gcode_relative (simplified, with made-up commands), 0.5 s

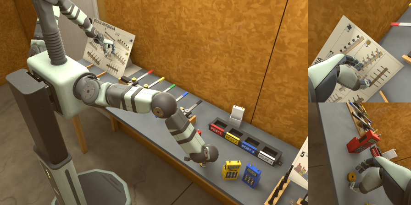R 316 -593 30, 1 -1 -100, 86 51 0, 36, tips 12 15 104, 20 64 106, 5 63 105, -8 34 55. L 515 278 166, -1 0 -100, -100 -1 1, 37, tips 13 -14 104, 20 -64 106, 5 -64 105, -9 -34 56. Base. Camera -380 -960 1031, 55 53 -65, 68 -73 -2

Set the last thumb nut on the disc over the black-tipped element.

T1 G91 G1 X0.0 Y0.9 Z-15.1 A0.0 B0.0 C0.0 S25.9
T1 M100 (thumb) 0.4 4.3 -0.2
T1 M100 (index) 0.0 -5.9 -1.0
T1 M100 (middle) 0.0 -4.9 0.0
T2 G91 G1 X0.0 Y-0.3 Z0.1 A0.0 B0.0 C0.0 S36.3
